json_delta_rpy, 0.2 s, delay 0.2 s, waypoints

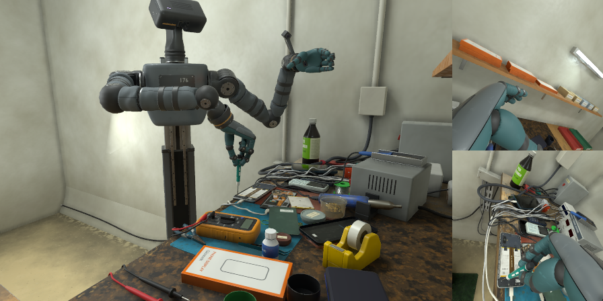R 354 162 121, -6 2 -100, -30 95 4, 2, tips 15 37 125, 24 56 126, 6 53 125, -10 42 59, -22 40 53. L 322 388 411, 79 -56 -24, -61 -76 -23, 96, tips 15 12 123, 21 -106 124, 4 -106 125, -13 -107 122, -28 -104 102. Camera 1174 -46 342, -96 20 -22, 20 98 -1

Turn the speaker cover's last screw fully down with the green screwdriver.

{"right": {"position": {"x": 0.0, "y": 0.1, "z": 2.0}, "rotation": {"roll": -0.1, "pitch": 0.0, "yaw": -0.2}, "grip": 0.00, "thumb": {"thumb_x": 0.0, "thumb_y": 7.5, "thumb_z": -2.5}, "index": {"index_x": -1.4, "index_y": -6.4, "index_z": -2.2}, "middle": {"middle_x": -0.1, "middle_y": -3.0, "middle_z": -1.2}, "ring": {"ring_x": -0.5, "ring_y": -0.6, "ring_z": -0.6}, "little": {"little_x": 0.7, "little_y": 0.5, "little_z": -0.4}}, "left": {"position": {"x": 0.6, "y": 0.0, "z": 0.2}, "rotation": {"roll": 0.1, "pitch": 0.1, "yaw": 0.0}}}
